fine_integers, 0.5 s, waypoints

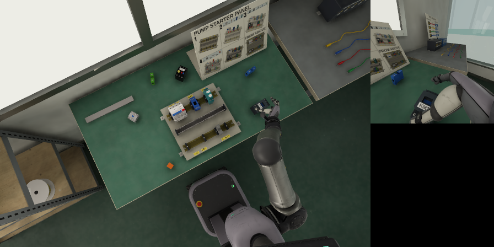R 479 -389 103, 71 6 -71, 9 -100 0, 81, tips 13 -10 103, 20 87 105, 6 90 106, -8 34 55. Base. Camera 410 97 1204, 15 -8 -99, -45 -89 0
47916,-38925,10277,-28649,-1254,-11899,8060,1310,-1012,10305,1981,8717,10498,557,9008,10551,-826,3370,5524,0,0,0

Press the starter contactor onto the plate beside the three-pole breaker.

47971,-39118,9655,-28713,-1067,-11910,8060,1315,-1096,10309,1990,8885,10433,553,9006,10555,-828,3381,5473,-2,2,0
